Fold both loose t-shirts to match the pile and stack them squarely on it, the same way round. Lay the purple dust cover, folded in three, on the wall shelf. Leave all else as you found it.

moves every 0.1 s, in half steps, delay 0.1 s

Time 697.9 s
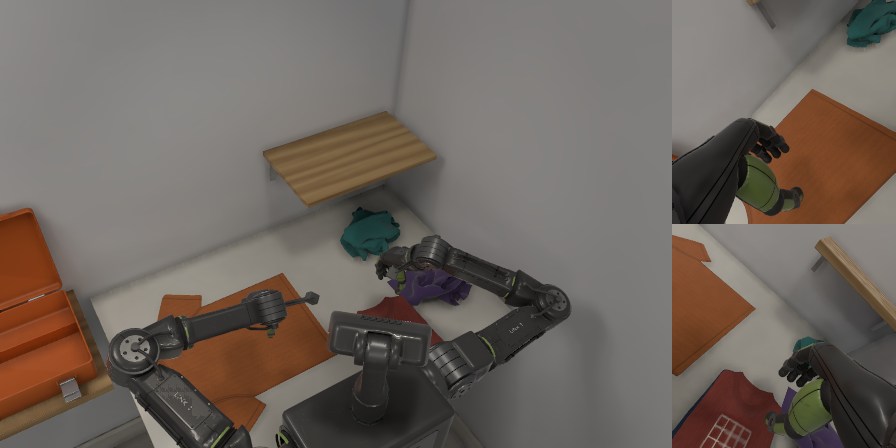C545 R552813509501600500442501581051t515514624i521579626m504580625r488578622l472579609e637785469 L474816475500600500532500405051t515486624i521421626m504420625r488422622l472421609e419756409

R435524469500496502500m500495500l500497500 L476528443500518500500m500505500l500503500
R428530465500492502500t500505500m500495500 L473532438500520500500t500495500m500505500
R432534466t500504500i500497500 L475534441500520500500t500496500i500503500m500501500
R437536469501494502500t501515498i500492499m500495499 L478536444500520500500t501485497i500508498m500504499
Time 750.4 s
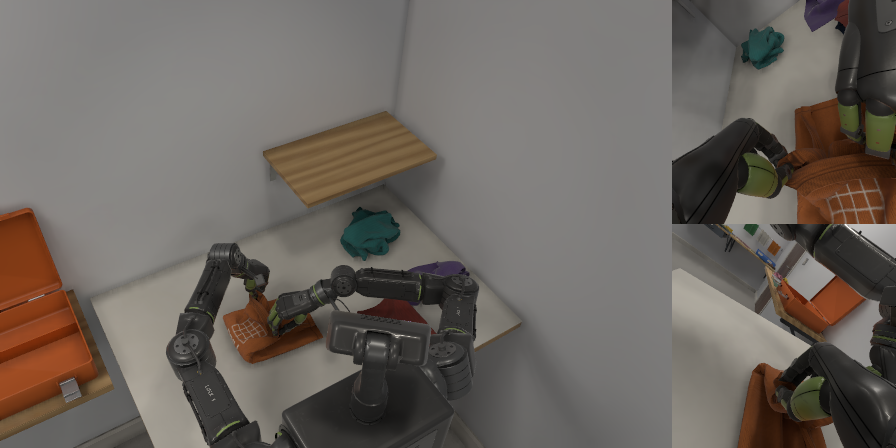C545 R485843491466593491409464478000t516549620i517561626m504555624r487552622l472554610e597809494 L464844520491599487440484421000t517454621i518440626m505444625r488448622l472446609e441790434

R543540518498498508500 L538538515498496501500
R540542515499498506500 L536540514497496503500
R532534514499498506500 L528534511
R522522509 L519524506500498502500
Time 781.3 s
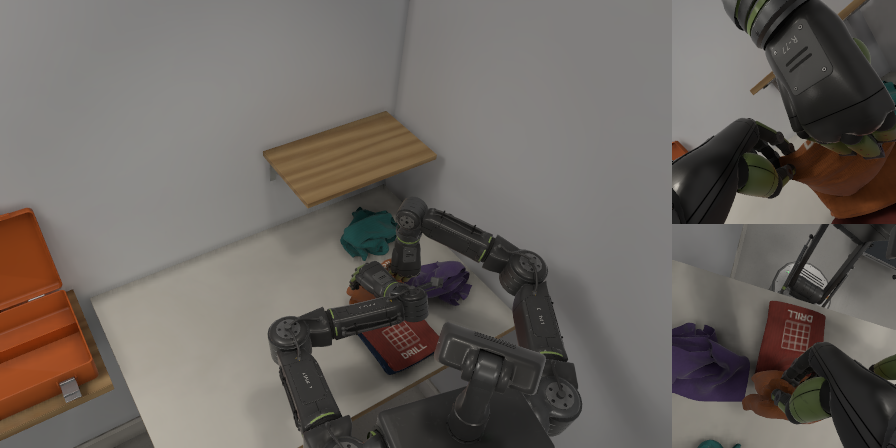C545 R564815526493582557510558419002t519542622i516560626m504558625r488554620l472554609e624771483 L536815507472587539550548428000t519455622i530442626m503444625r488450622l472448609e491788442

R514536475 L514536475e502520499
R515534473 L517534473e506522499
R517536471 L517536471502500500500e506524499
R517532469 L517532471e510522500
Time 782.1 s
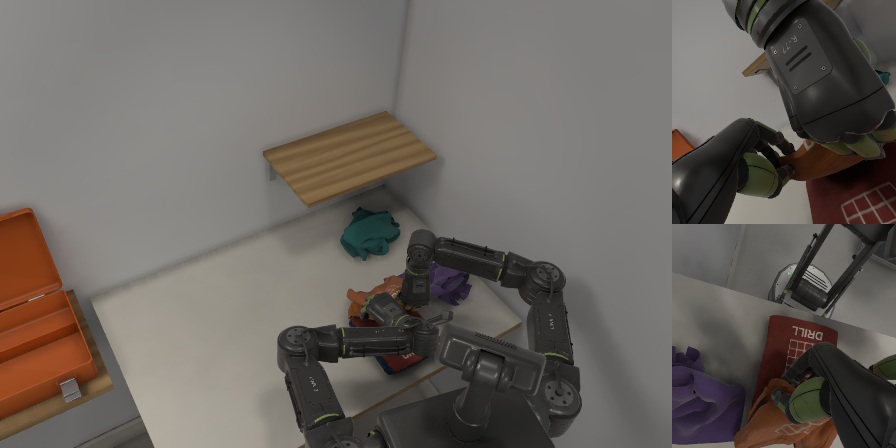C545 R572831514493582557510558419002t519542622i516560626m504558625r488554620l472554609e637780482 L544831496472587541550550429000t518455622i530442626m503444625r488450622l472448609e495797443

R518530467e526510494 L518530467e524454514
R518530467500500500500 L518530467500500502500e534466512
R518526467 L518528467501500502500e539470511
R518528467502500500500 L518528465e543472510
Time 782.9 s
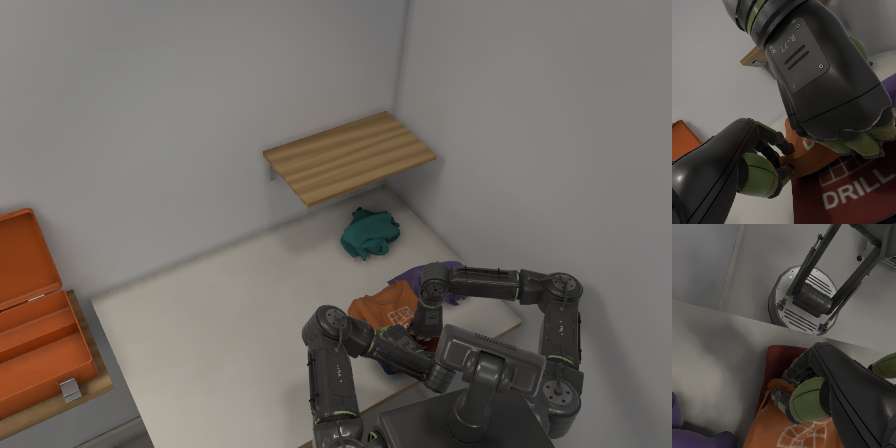C545 R581844501492581559510559420002t519542622i516560626m504558625r488554620l472554609e649786479 L552844482470585543549553431000t518455622i530442626m503444625r488450622l472448609e512783448

R505508487 L503508488e516498500
Le504500501
hold
hold
hold
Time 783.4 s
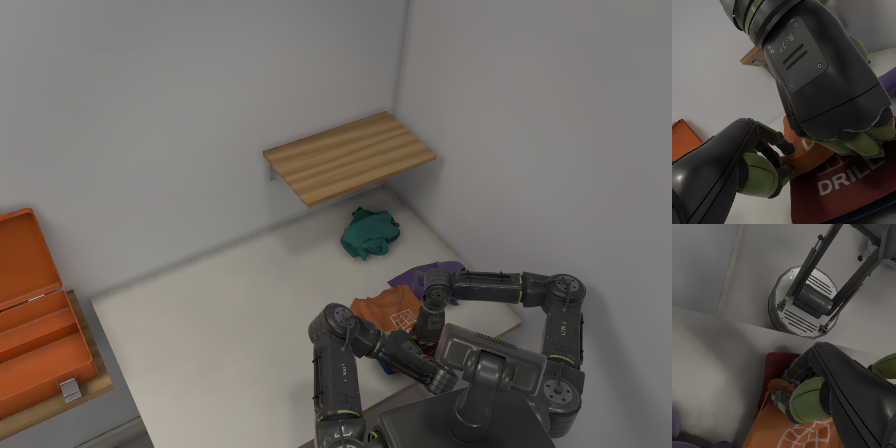C545 R581846499493581559510559420002t519542622i516560626m504558625r488554620l472554609e650786478 L553846481470585543549553431000t518455622i530442626m503445625r488450622l472448609e514782448

hold
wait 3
R499494494500498500500 L500494490497504497500
R500490490500496500500 L502490484493508494500e480500497
R501490488500494500500 L502490482491508494500e474504498
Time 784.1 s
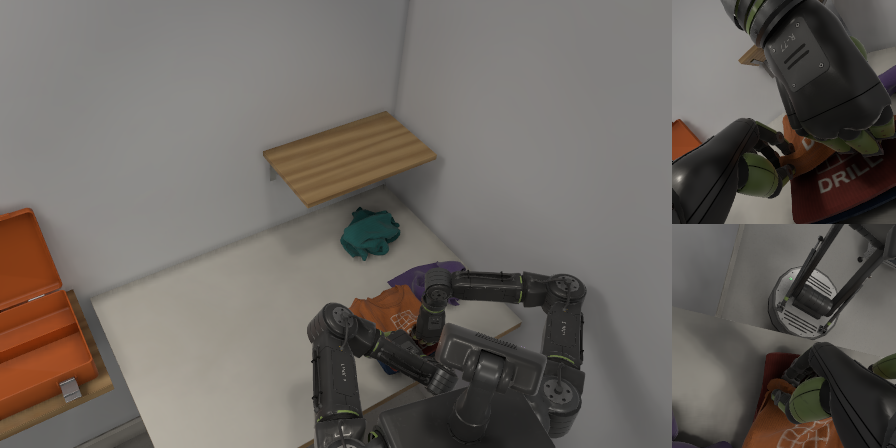C545 R582845499492581558511559420002t519542622i516560626m504558625r488554620l472554609e650786478 L553845480471586542548551429000t518455622i530442626m503445625r488450622l472448609e513782448

R500494490500494500500 L504494484491506494500e474510498
R502498490 L503498486493506494500e480512497
R502504490500498500500 L503506486493506496500e486520497
R502508490 L503510486495504497500e486526497
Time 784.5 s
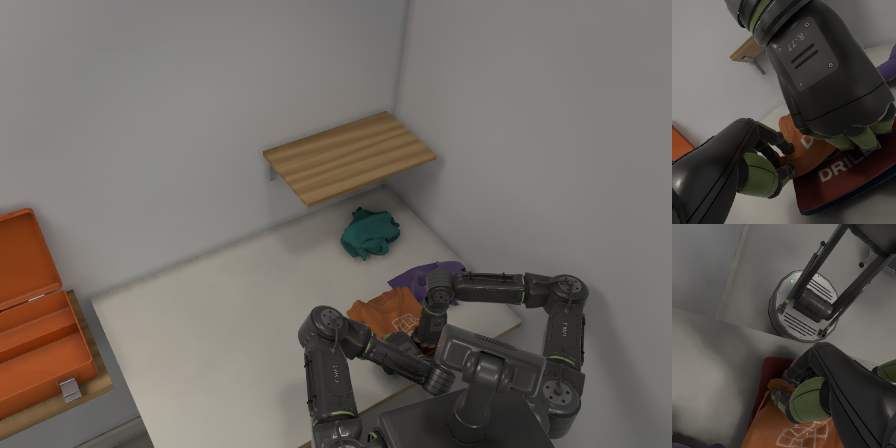C545 R582845497490581558514559420002t519542622i516560626m504558625r488554620l472554609e651786478 L554845477477590538547544423000t518455622i530442626m503445625r488450622l472448609e508784447

R502512490500498500500 L503514488495504497500e488522497
R501510494 L500510492e492512498
Rm500490496 L499504494
R500502498
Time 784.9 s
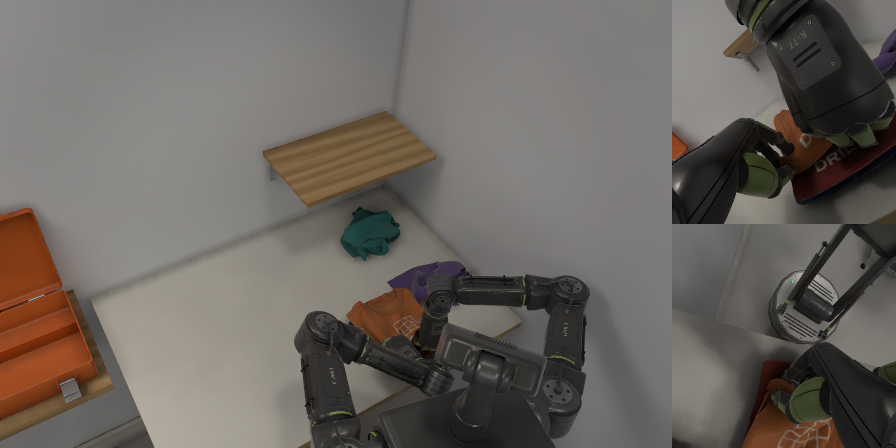C545 R582847495489581558515559421002t519542622i516560626m504557625r488554620l472554609e652787478 L555847475480591536546541421000t518456622i530441626m503445625r488450622l472448609e506788447

hold
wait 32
R500498498t500523488i504481493m501493496r500501501l500502500 Lt501478489i490519493m501506497r500498500l500498500
R500494498t498506497i504493497m501502499r500508501l499509501 L499498496t498496497i491506497m501497499r499490500l499492501e496508499
R500492498t497487501i504506499m500510500r500510501l499513500 L499496496t498515502i494495499m501488500r500484501l500485500
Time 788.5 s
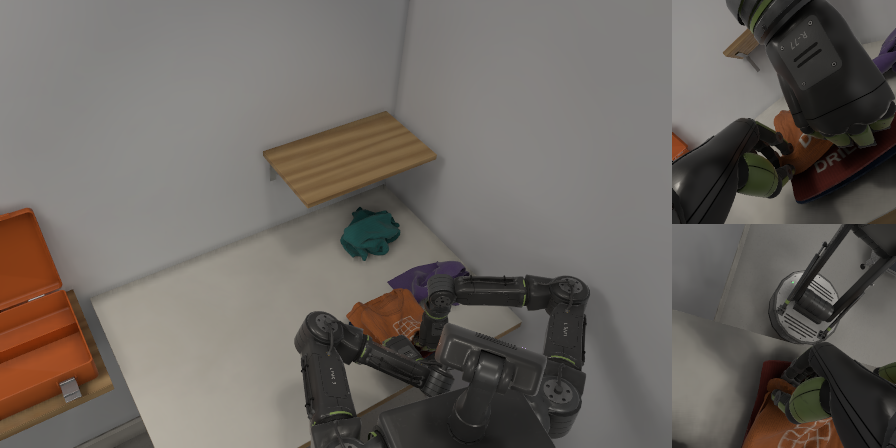C545 R583847495489581558515559420003t520541622i520560626m504558625r488556621l472556609e652787478 L555847475480591535546541421000t516455622i524439627m504444625r487447622l472446610e506789447

R501492496t495482502i501510499m500512500r500514501l500515500 L499494496t499522503i498491499m501487500r500483500l501483500
R501492494t496480502i501512500m500511500r500512501 L499492496t499523503i498490499m500486501
R499494494m500509500r500507500l501507500 L501494496t499514501i498491499m500490501r500494499l501492499
R499494496500500498500t499496500i500502500m500507500r500502500 L501494496t500504500m500493500e506490501
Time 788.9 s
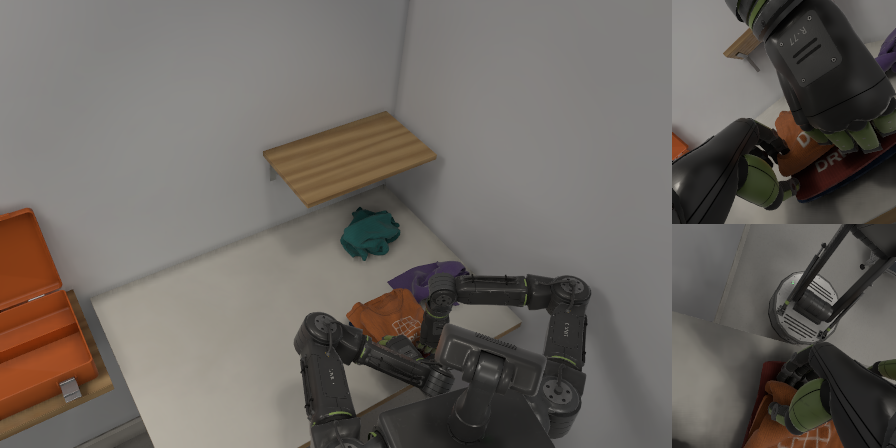C545 R583845495489581558515559420031t515524624i521570625m504569625r488570622l472570610e653786477 L555846475479591535546541421032t515476625i521430626m504430625r487431622l473430610e506789447

R501494496t500501500 L500492498t500499500l500498500e506488501
R501492496m500503501 L500492498r500499500e504490501
R502490492t500503500i500501501m500504501r500497500l500497500 L501492494t500506500i499493500m500492500r500492500l500493500e504494501
R508484481498502500500t501500500i500503500r500499500l499500500 L506484481498502500500t500508500i499490500m500490500r500491500l500492500e510482502
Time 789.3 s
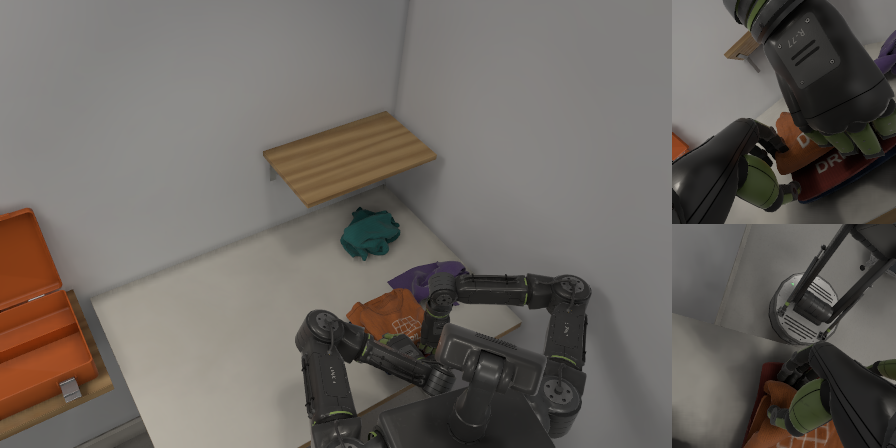C545 R583844494490581558515559420035t515523624i521571625m504575625r488570622l473572610e653785477 L556845474479591535546541421039t515478625i520425625m504424625r487428622l473426609e507786447

R515474469494504499500t500495500i500506500m500503500r500505500l499506500 L509474471495506497500m500490500l500492500e508468502
R510456476490512500500t500491500i500507500m500503500r500510500l500510500 L500458475491510496500i500495500e478476497
R498446489486522499500r500509500l500509500e500488502 L485448484489514495500l500499500e445480489
R485444503484528498500e480478508 L466446496487516493500i501501500m501500500e424470480
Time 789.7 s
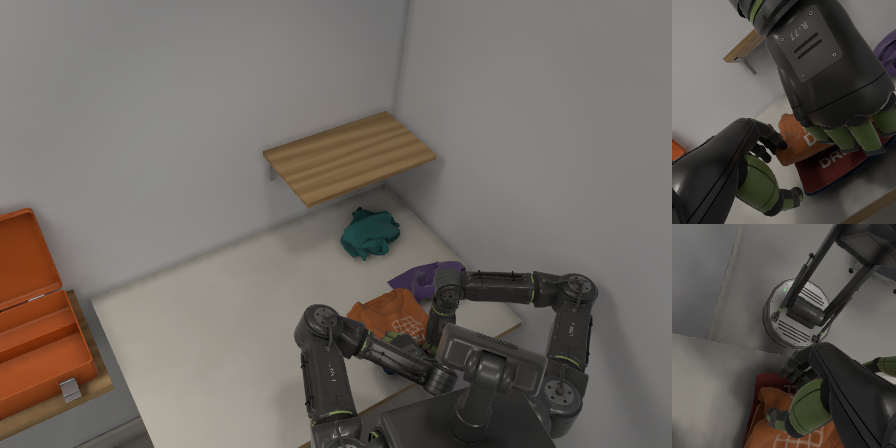C545 R586836490495585552508552415047t515516624i521578625m504579626r488578622l472580610e654783477 L556837470484594531541534416056t515485625i520415625m504415625r487421622l472418609e502781446

R477446511484530498500r500502500 L454448502485516492500i501502500m500502500e414460472
R474458515485532501500 L452460503487514495500i501504500m500504500e417464468
R476474513489532504500 L456474502491512496500i500504501m500505501
R478482513492534508500 L458484503494510499500
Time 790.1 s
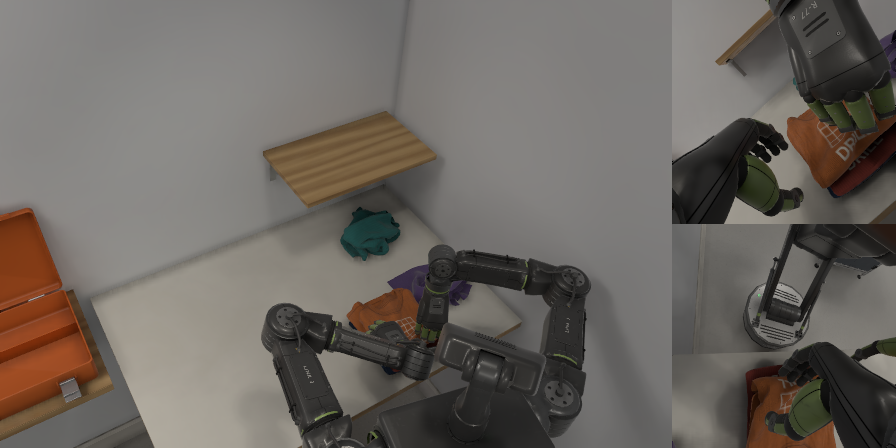C545 R581828492504590543490543410049t515515624i521579626m504579626r487580622l472582610e650779479 L548829470491597523534525409053t515486625i521418625m504417625r487421622l473418609e488775441

R476486513491534510500 L456488504496508499500i500502500m500502500
R473486512493532511500 L456486504498506500500
R471488512493532511500 L454488504498506500500
R471488512493532511500 L454490504498506500500
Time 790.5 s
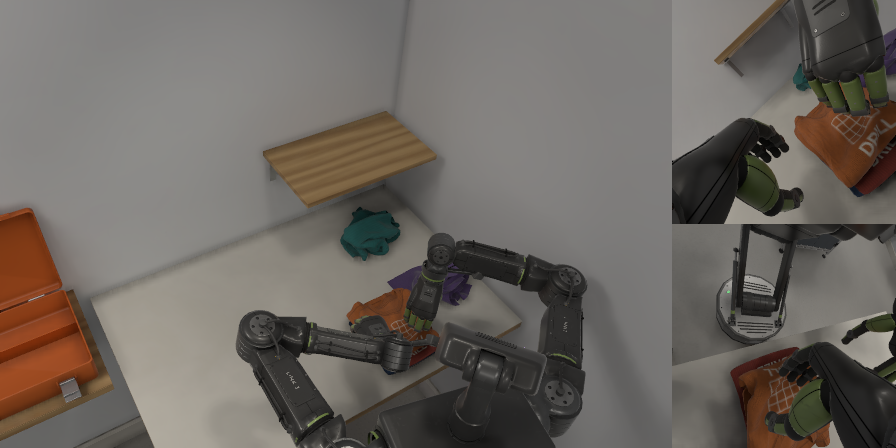C545 R576825495507593536464536414049t515515624i521579626m504579626r487580622l472582610e648779479 L539827471493598521529522407050t515486625i521421625m504420625r487421622l473418609e475772434

R470488514493534511500 L454490506498506500500
R468488513493534511500 L454490506498506500500e453488454
R466490513493532513500 L454490506496506499500
R466490513493532513500e491498502 L454490506496506499500
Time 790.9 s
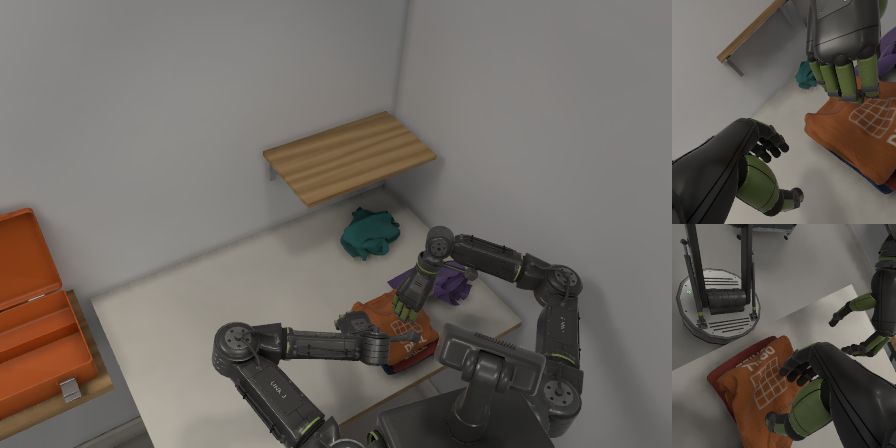C545 R570823498508596528441528424050t515515624i521579626m504579626r487580622l472582610e646780480 L528825473494598519524520405050t515486625i521421625m504420625r487421622l473418609e464771425

R464488512493532511500 L453490508498506500500
R462490514493532511500 L451492507498506500500
R462492514493534511500 L451492509498506500500
R462494514493534511500 L451492509498506500500
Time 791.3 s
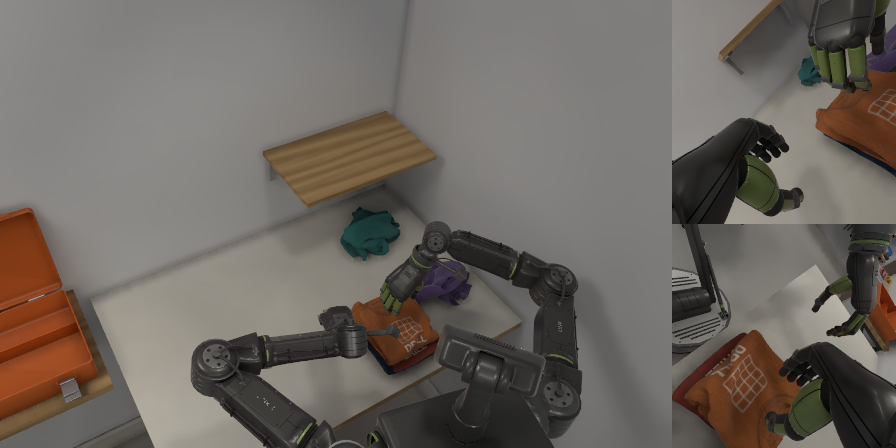C545 R561821501506598520420517442050t515515624i521579626m504579626r487580622l472582610e643780481 L517824475496599517520517403050t515486625i521421625m504420625r487421622l473418609e454771412

R460492515493532513500 L451494509496506499500
R458494515493532513500 L449494509496506499500e477496456
R458494515493534511500 L449494509498506500500
R455494516493534511500 L448494511498506500500
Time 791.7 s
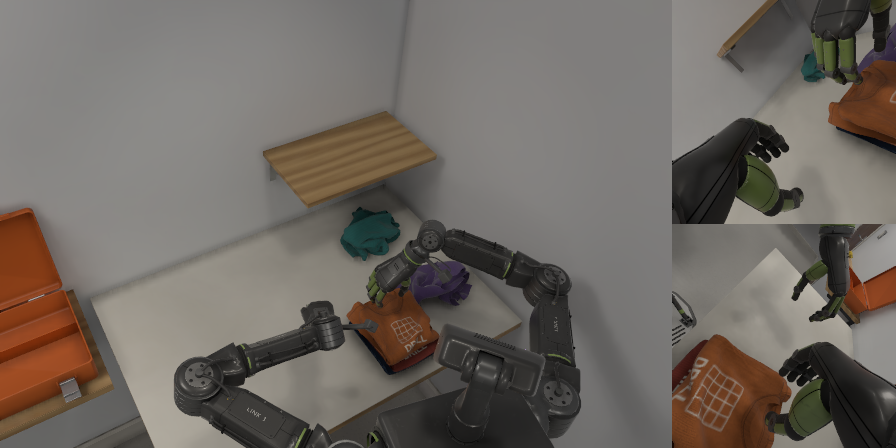C545 R551820505502599513407507464050t515515624i521579626m504579626r487580622l472582610e639781482 L506823477498599514515515402050t515486625i521421625m504420625r487421622l473418609e448771401

R453496516493532513500 L448496511498506501500
R451496515493532513500 L446494512498506501500
R451496515493532511500 L448496513496506499500
R451496515493532511500 L445496514496506499500
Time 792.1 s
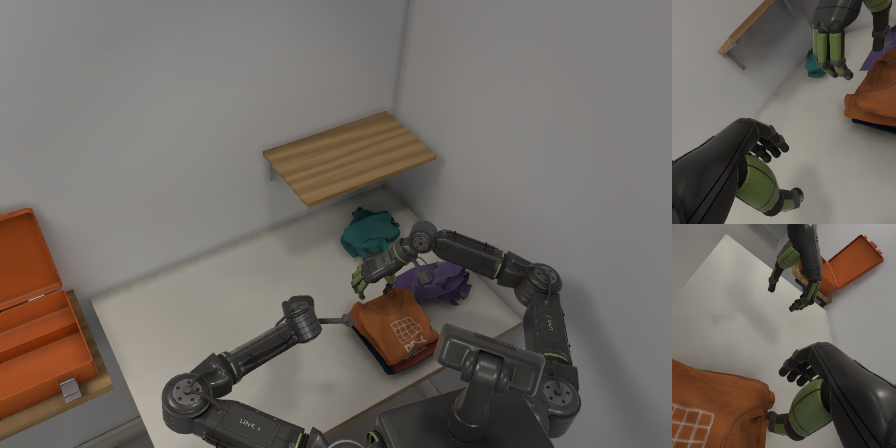C545 R542820508497600508401498484050t515515624i521579626m504579626r487580622l472582610e635782482 L495822480498599512511512401050t515486625i521421625m504420625r487421622l473418609e445772395

R449496517493534511500 L445496514498506500500
R446496518493534511500e467492503 L445496514498506500500e497504487
R447496516493532513500e466490504 L445496514498506500500e496498483
R456498512495526511500 L454496512498504500500
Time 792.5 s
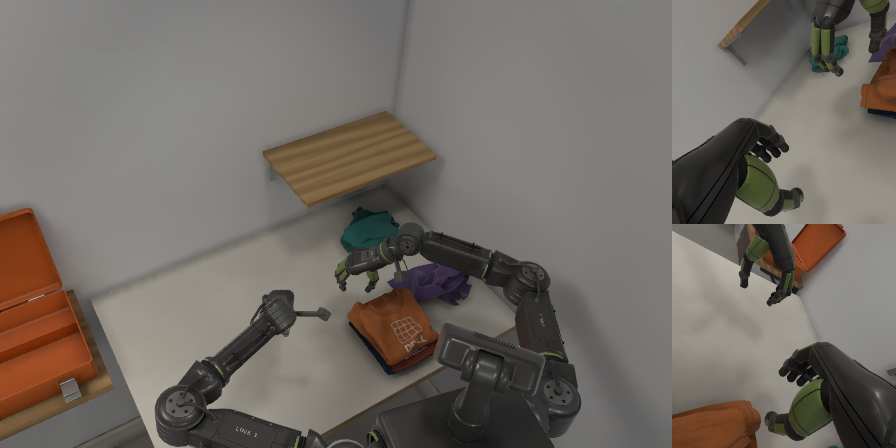C545 R529819512491600504401491510050t515515624i521579626m504579626r487580622l472582610e628781483 L483822483500600510506510401050t515486625i521421625m504420625r487421622l473418609e443773390

R470500507497518505500 L468498507
R485494505499510504500 L487496503500502502500
L498498500
hold
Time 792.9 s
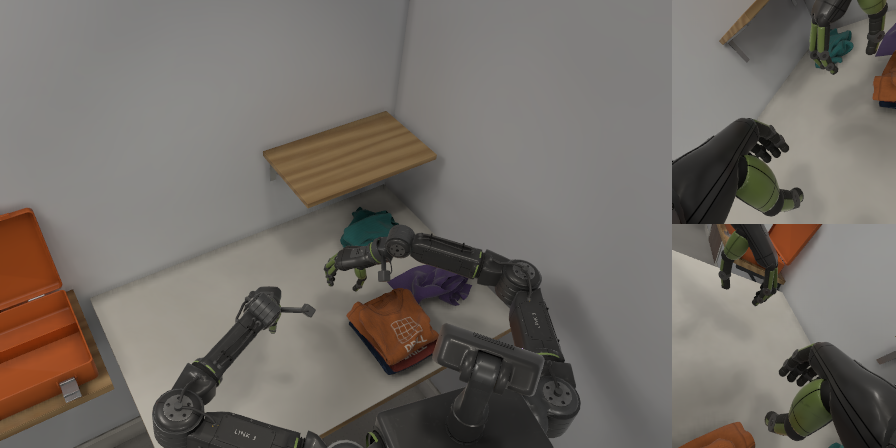C545 R523820514487599502403487522050t515515624i521579626m504579626r487580622l472582610e623780483 L477822484500600509504509400050t515486625i521421625m504420625r487421622l473418609e443773388

hold
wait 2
L504498499
R504498499 L506498499
hold
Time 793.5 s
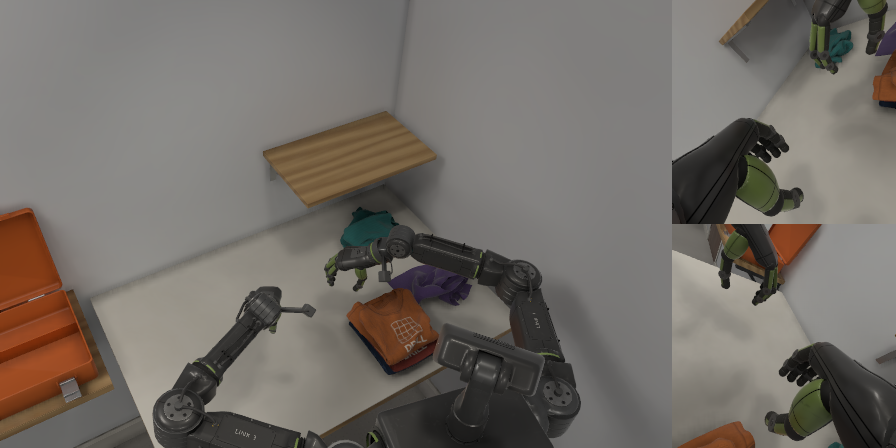C545 R523820514487599503403487522050t515515624i521579626m504579626r487580622l472582610e624781483 L477822484499600509504509400050t515486625i521421625m504420625r487421622l473418609e443773388

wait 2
Rt500499500i500502500m500499499
Rt500493501i499508501m500489495r500494498l500499500
Rt500484501i497517501m501474480r501477488l503483497
Rt500478499i495521499m502468462r502461465l506463483
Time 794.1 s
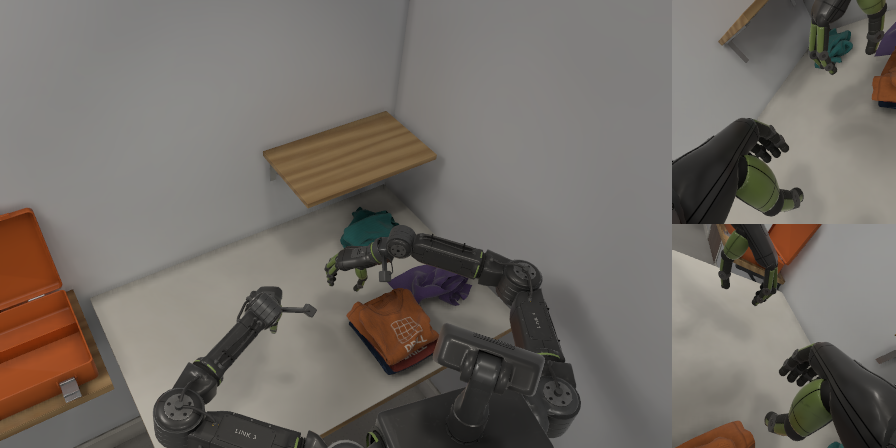C545 R524820514487599503403487522051t515513625i521582626m504576624r488579621l472582610e624781483 L477822484499600509504509400050t515486625i521421625m504420625r487421622l473418609e443773388

Rt500480498i495518497m502477457r502469454l506459461
Rm501490470r502484458l504474457
Rr501498478l501493469
Rm500499495l500502487
